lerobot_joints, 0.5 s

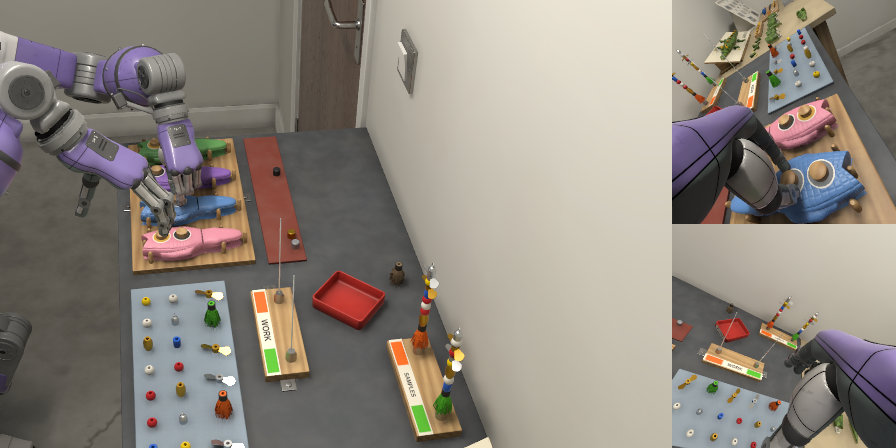R joints 129 59 -61 107 -103 98 -137, 521 -254 302, 0 0 -100, 100 0 0, 96, tips 15 -12 123, 21 106 124, 4 106 125, -13 107 122. L joints 75 36 -36 109 68 -83 -11, 509 90 59, 0 -1 -100, -50 86 0, 7, tips 15 -31 124, 16 -61 125, 7 -44 67, -10 -41 59. Torso joints 379. Base. Camera 828 -1165 1088, -2 76 -65, 100 7 6
{"right_j1.pos": 128.7, "right_j2.pos": 58.6, "right_j3.pos": -60.8, "right_j4.pos": 106.7, "right_j5.pos": -102.7, "right_j6.pos": 98.1, "right_j7.pos": -136.5, "right_grip.pos": 100, "right_thumb_x.pos": 14.9, "right_thumb_y.pos": -12.0, "right_thumb_z.pos": 123.1, "right_index_x.pos": 21.1, "right_index_y.pos": 105.7, "right_index_z.pos": 124.2, "right_middle_x.pos": 3.9, "right_middle_y.pos": 106.3, "right_middle_z.pos": 125.3, "right_ring_x.pos": -12.5, "right_ring_y.pos": 106.7, "right_ring_z.pos": 121.6, "left_j1.pos": 75.3, "left_j2.pos": 36.0, "left_j3.pos": -36.1, "left_j4.pos": 108.9, "left_j5.pos": 67.8, "left_j6.pos": -83.3, "left_j7.pos": -10.6, "left_grip.pos": 7, "left_thumb_x.pos": 15.3, "left_thumb_y.pos": -30.8, "left_thumb_z.pos": 123.7, "left_index_x.pos": 15.9, "left_index_y.pos": -61.2, "left_index_z.pos": 125.4, "left_middle_x.pos": 6.7, "left_middle_y.pos": -43.8, "left_middle_z.pos": 67.0, "left_ring_x.pos": -9.7, "left_ring_y.pos": -41.3, "left_ring_z.pos": 59.5, "t1.pos": 379.4, "forward.pos": 0.0, "left.pos": 0.0, "turn_left.pos": 0.0}

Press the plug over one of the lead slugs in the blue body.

{"right_j1.pos": 128.7, "right_j2.pos": 58.6, "right_j3.pos": -60.8, "right_j4.pos": 106.7, "right_j5.pos": -102.7, "right_j6.pos": 98.1, "right_j7.pos": -136.5, "right_grip.pos": 100, "right_thumb_x.pos": 14.9, "right_thumb_y.pos": -12.0, "right_thumb_z.pos": 123.1, "right_index_x.pos": 21.1, "right_index_y.pos": 105.6, "right_index_z.pos": 124.3, "right_middle_x.pos": 3.9, "right_middle_y.pos": 106.3, "right_middle_z.pos": 125.3, "right_ring_x.pos": -12.6, "right_ring_y.pos": 106.7, "right_ring_z.pos": 121.6, "left_j1.pos": 75.3, "left_j2.pos": 36.1, "left_j3.pos": -36.1, "left_j4.pos": 109.0, "left_j5.pos": 67.7, "left_j6.pos": -83.3, "left_j7.pos": -10.6, "left_grip.pos": 12, "left_thumb_x.pos": 15.1, "left_thumb_y.pos": -27.3, "left_thumb_z.pos": 123.8, "left_index_x.pos": 15.7, "left_index_y.pos": -64.8, "left_index_z.pos": 125.6, "left_middle_x.pos": 6.7, "left_middle_y.pos": -43.7, "left_middle_z.pos": 66.8, "left_ring_x.pos": -9.7, "left_ring_y.pos": -41.3, "left_ring_z.pos": 59.4, "t1.pos": 379.4, "forward.pos": 0.0, "left.pos": 0.2, "turn_left.pos": 0.0}
